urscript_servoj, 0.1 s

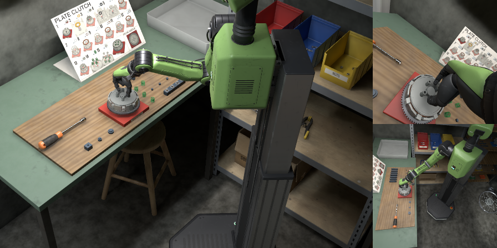R joints -2 27 120 -92 49, 441 -332 968, 0 0 -100, 74 -67 0, 22, tips 15 21 125, 15 72 126, 6 44 74, -10 40 66. Torso joints 826. Base. Camera 318 1284 2317, -6 -72 -69, -100 5 4
servoj([-0.0294, 0.4785, 2.0990, -1.6118, 0.8639])
rq_move(198)
set_thumb([0.015, 0.021, 0.125])
set_index([0.015, 0.072, 0.126])
set_middle([0.006, 0.044, 0.074])
set_ring([-0.010, 0.040, 0.066])
set_torso([0.826])
set_base([0.000, 0.000, 0.0000])

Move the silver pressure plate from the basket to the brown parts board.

servoj([-0.0472, 0.4791, 2.0826, -1.5715, 0.8776])
rq_move(197)
set_middle([0.006, 0.043, 0.073])
set_base([0.000, 0.000, 0.0001])
